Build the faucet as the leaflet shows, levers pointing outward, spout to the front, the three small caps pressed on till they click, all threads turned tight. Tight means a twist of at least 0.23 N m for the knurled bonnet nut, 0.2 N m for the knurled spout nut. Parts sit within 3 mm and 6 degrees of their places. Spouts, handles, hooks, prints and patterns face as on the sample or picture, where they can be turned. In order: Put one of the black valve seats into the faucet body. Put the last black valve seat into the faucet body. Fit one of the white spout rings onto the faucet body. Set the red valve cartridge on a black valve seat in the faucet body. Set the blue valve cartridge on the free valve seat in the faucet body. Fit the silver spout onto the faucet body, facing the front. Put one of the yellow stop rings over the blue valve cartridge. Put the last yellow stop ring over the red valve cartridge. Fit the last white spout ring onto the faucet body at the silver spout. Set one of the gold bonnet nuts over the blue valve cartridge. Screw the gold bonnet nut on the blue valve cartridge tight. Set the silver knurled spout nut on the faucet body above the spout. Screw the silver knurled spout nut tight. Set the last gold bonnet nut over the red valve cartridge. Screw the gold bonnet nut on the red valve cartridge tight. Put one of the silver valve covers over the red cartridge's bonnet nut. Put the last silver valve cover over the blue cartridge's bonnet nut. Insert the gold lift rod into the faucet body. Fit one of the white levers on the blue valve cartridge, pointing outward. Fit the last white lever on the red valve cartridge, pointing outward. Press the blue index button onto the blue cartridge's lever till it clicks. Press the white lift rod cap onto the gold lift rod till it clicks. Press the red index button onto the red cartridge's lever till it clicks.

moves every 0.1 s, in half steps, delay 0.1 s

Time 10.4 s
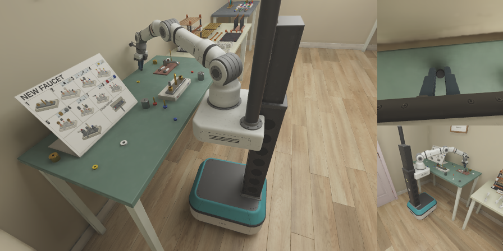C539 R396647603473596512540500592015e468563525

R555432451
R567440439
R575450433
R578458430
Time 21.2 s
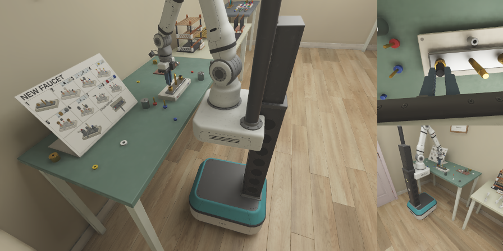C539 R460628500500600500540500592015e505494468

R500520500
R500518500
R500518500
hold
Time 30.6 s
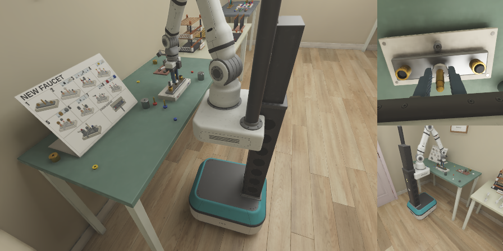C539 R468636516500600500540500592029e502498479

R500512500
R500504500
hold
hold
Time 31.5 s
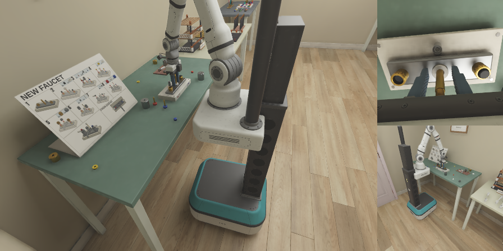C539 R467639516500600500540500592041e500499481

hold
hold
R500482500
R500460500
R501428497
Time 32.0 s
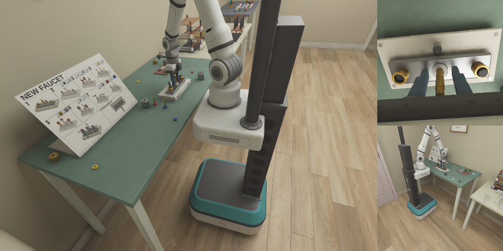C539 R467636516500600500540500592041e501498481

R500408496
R487402482
R470412463500500500495
R450442437
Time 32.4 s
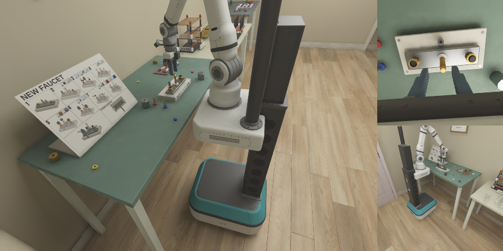C539 R466618514500600500540500592041e511493469

R435474420498500501493
R429504411497500499500
R427524412
R431544415
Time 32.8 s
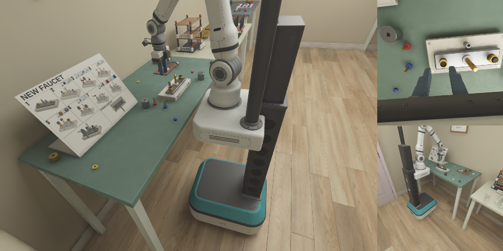C539 R453614498500600500540500592032e513491462

R435558420
R445570431
R456574445499500503497
R473564469499500503497
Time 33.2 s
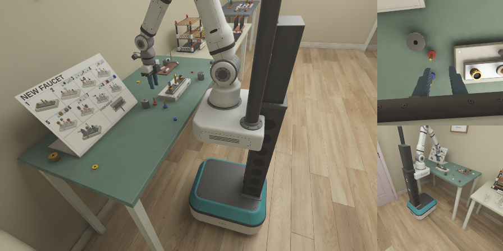C539 R441626483501600500540499592032e500495462

R487546486
R497524497
hold
hold
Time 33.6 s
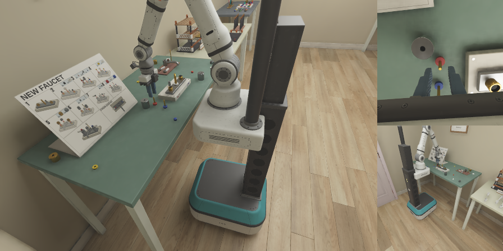C539 R438634480500600500540500592029e490498463

hold
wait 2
R502512499500500500492
R502524499
R502536499
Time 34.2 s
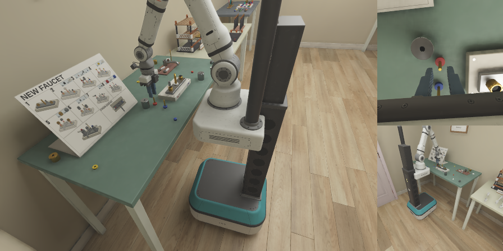C539 R438635480500600500540500592021e490499463

R500540500
R502536499
R500524500500500500479
R500512500
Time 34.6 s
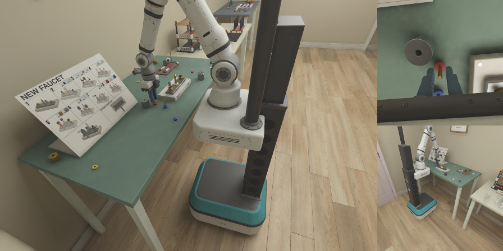C539 R438642479500600500540500592021e483502465

R500506500
hold
hold
R500488500
R503470503
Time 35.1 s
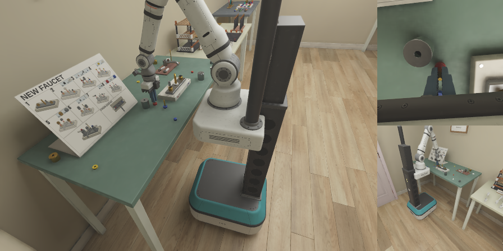C539 R438643480500600500540500592006e482503465

R513446509
R524428520
R538422535
R552426547
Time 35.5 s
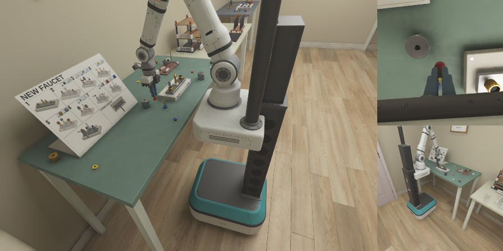C539 R441634481500600500540500592006e492498464

R563440557
R567456562
R564482559
R556502551
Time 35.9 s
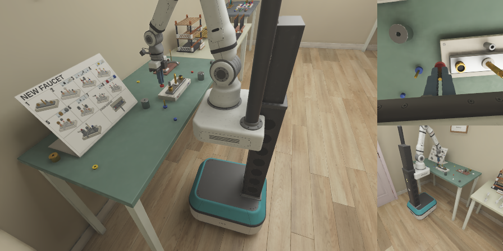C539 R451622491499600499540501592006e508493462

R537520534
R516524517
R504518505
R500508500
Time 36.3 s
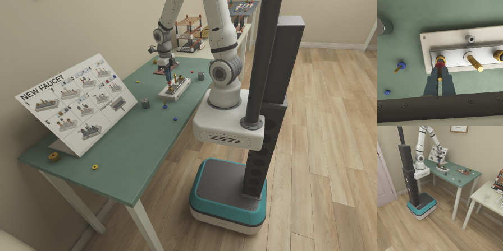C539 R460623500499600499540501592006e509493465

hold
hold
R500510500
R500518500
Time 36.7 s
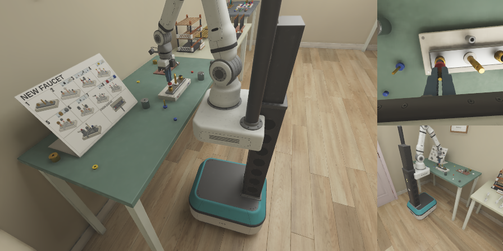C539 R461624500500600500540500592006e509493465

R500524500
R498522501
R500520500
R500520500
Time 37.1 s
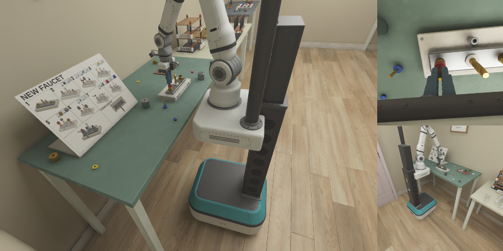C539 R460628500500600500540500592006e506494468

R500518500
hold
hold
R500524500
R498530501
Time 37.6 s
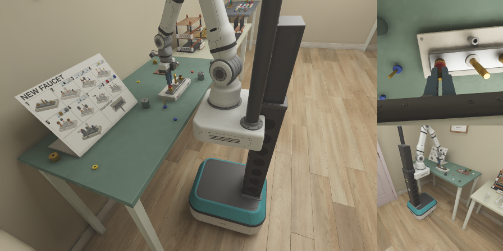C539 R461629500500600500540500592006e505494468

hold
hold
R498534501
R498536501
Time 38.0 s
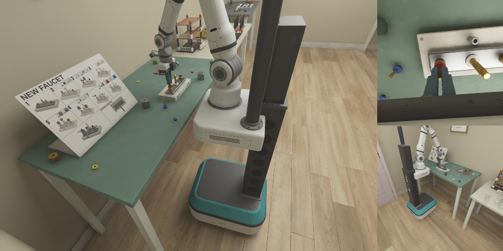C539 R461629500500600500540500592006e505494468

hold
hold
R500518500
R500504500500500500513
R500500500
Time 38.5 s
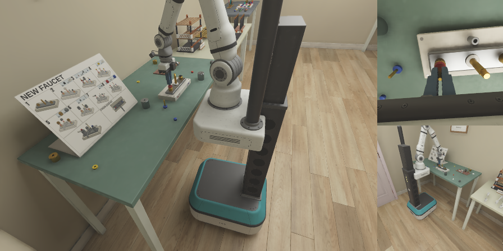C539 R461629500500600500540500592006e505494468

hold
R500498500
hold
hold
hold
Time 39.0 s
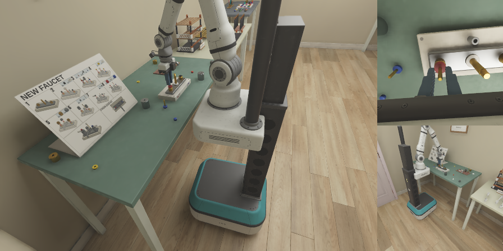C539 R460629500500600500540500592019e505494468

R500486500
R499468498
R499446494
R498434486500500500503
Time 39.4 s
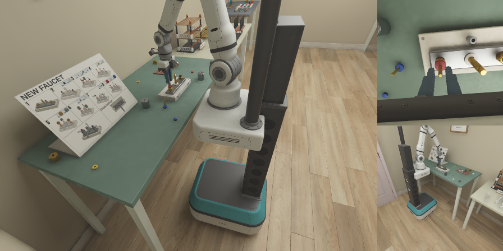C539 R460624500500600500540500592019e508493466

R492440464
R486458440500500500509
R480492421
R478520413
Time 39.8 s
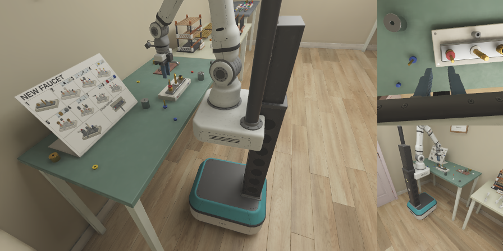C539 R458614491499600500540500592028e517490458

R479548415
R481562425
R487570442
R491566460498500501503
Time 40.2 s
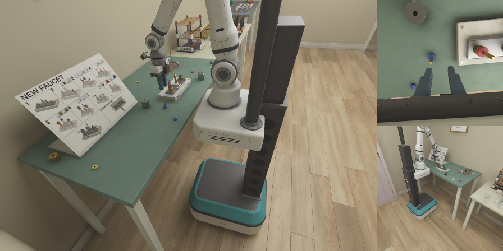C539 R455622476500600501540499592028e512491456

R495554478
R498538490
R501520497
hold
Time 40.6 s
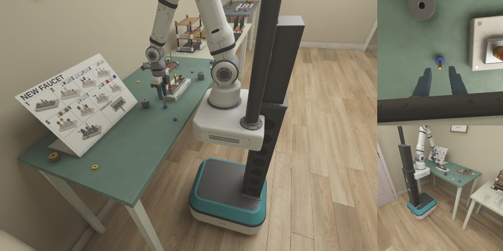C539 R453633470500600500540500592031e501494458

R500500500
hold
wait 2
R500510500500500500490
R500524500
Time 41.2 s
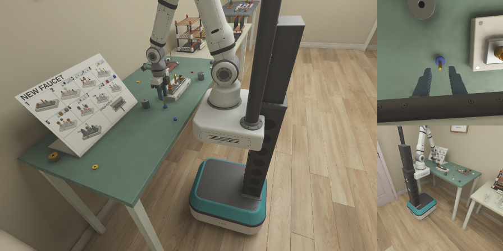C539 R454634470500600500540500592031e500494458

R500536500
R500540500
R500534500
R500524500500500500479
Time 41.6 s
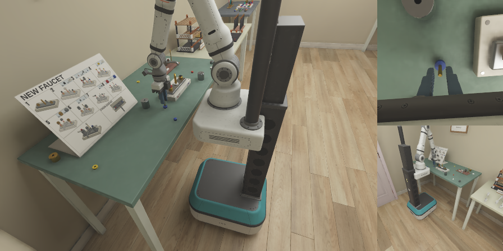C539 R454641470500600500540500592021e493497460

R500514500
R500506500
hold
hold
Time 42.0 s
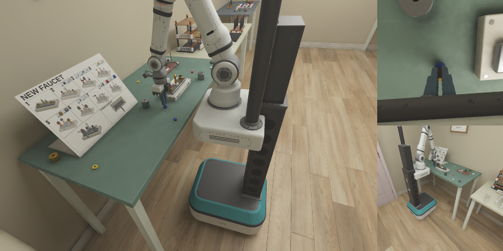C539 R454643470500600500540500592006e490498461

R500488500
R501470502
R505442511
R508422523
R514414540
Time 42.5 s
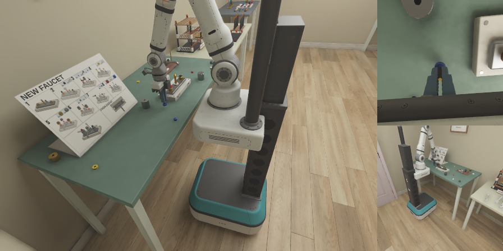C539 R454637471500600500540500592006e496496459

R521418556
R526426572
R527434580
R529446588
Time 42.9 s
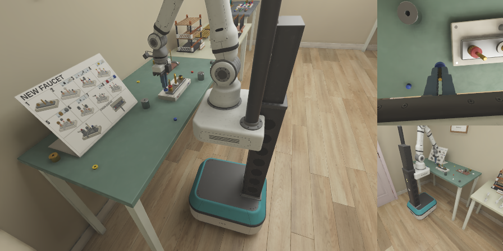C539 R457620482499600499540501592006e514491457

R529456594
R534468599
R535478601
R535490603503500497500
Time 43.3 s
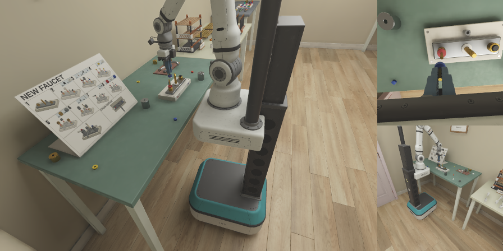C539 R463611500499600499540501592006e520490458

R534502603
R533518602
R530534596
R524552577
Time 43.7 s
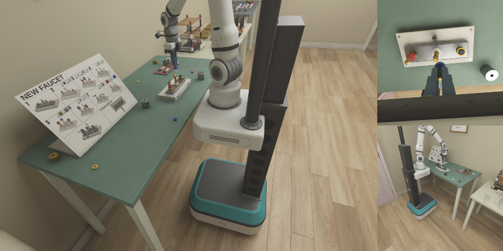C539 R470611521500600499540500592006e517491466

R516564554
R509558529
R503542512
R501520502
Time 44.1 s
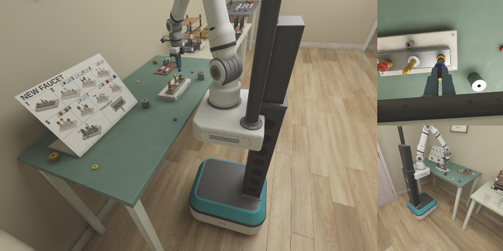C539 R474622533500600500540500592006e511495479

hold
hold
R500510500
R500520500
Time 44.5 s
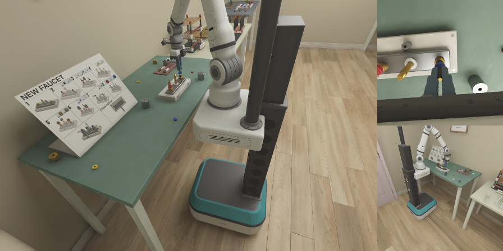C539 R474624533500600500540500592006e509496480

R500526500
R502524499
R502524499
R500526500
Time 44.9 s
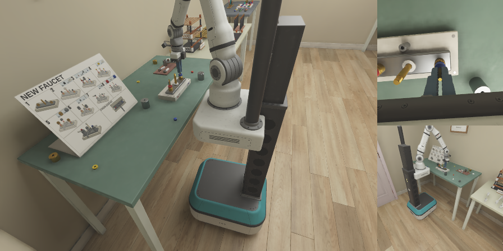C539 R474628533500600500540500592006e508497483

R500520500
R498500501
hold
hold
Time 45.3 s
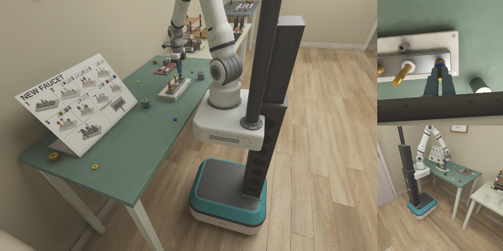C539 R474629533500600500540500592006e507498483

hold
hold
R499500503501500502513
hold
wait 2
